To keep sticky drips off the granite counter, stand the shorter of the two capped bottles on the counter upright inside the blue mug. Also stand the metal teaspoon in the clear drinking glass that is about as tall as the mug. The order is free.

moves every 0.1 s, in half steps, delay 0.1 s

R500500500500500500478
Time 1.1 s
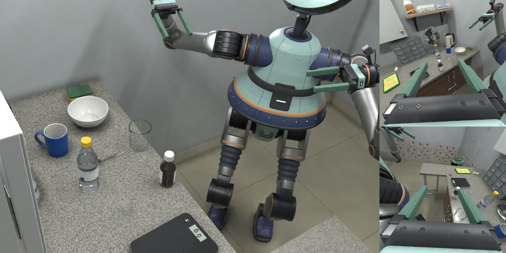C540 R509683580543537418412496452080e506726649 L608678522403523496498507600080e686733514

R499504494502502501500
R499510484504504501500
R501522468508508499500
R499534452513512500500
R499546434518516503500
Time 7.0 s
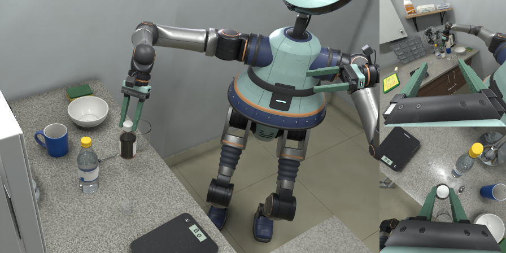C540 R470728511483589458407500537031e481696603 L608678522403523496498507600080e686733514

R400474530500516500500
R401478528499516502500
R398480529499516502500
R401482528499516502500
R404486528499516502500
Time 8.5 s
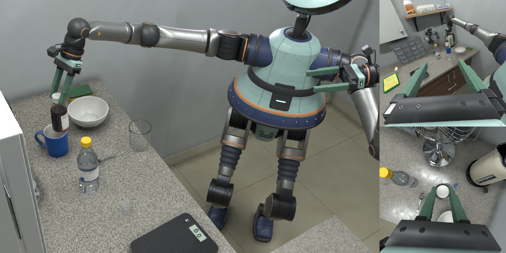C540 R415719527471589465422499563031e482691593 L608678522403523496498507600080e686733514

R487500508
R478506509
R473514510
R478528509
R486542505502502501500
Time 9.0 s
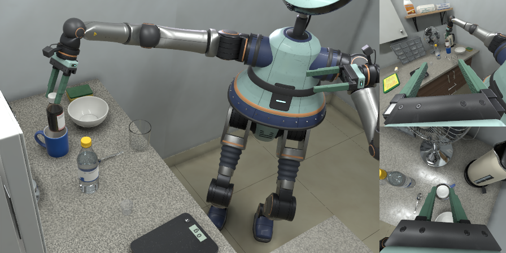C540 R411721528471589465422500563031e482691590 L608678522403523496498507600080e686733514

R495560504
R499570502
R500570503
R502566501
R502552501
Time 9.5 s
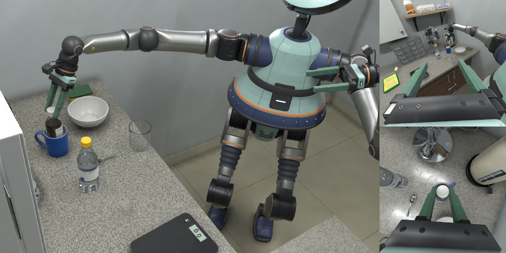C540 R409738529470589466423499563031e481697594 L608678522403523496498507600080e686733514

R500536500
R500520500
R500508500
hold
hold
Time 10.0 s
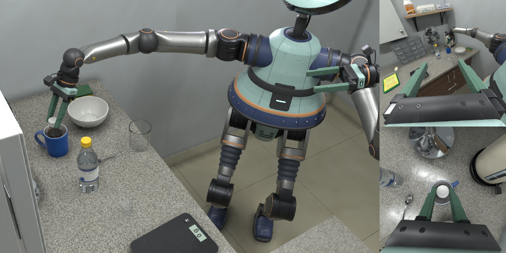C540 R409747529470589465423499563031e481699595 L608678522403523496498507600080e686733514

hold
R502502501500500500521
hold
hold
hold
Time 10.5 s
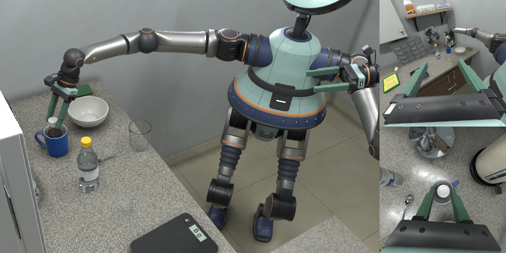C540 R409747529470589465423499563043e481699596 L608678522403523496498507600080e686733514

hold
hold
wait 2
R502492501
R503480502
R510466507501500498500
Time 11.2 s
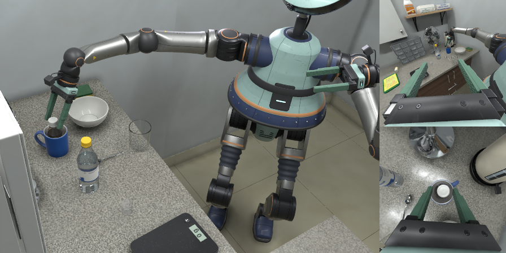C540 R409746529470589466423499563052e481699596 L608678522403523496498507600080e686733514

R521462508501502498500
R541472508502504497500
R560488507504506495476
R574514505505508494500
R585538504506510495500
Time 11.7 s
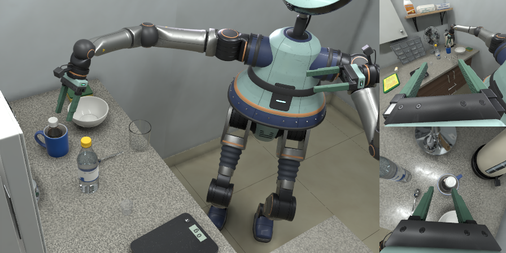C540 R420740531471590468425499566042e481698603 L608678522403523496498507600080e686733514

R590554500508510493500
R588560496506510492500
R588564496505510494500
R586564495505508494500
R582560494505508494500
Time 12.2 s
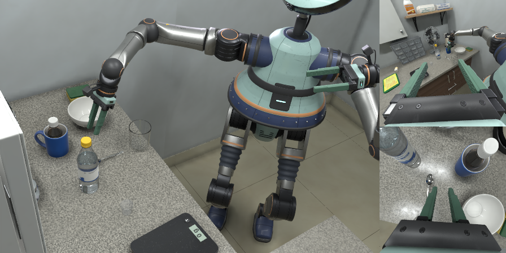C540 R444755531473593476432499573028e482699613 L608678522403523496498507600080e686733514

R575556494505508494500
R561544496504506495500
R542530497502504497500
R524516498
R508506499501500498500
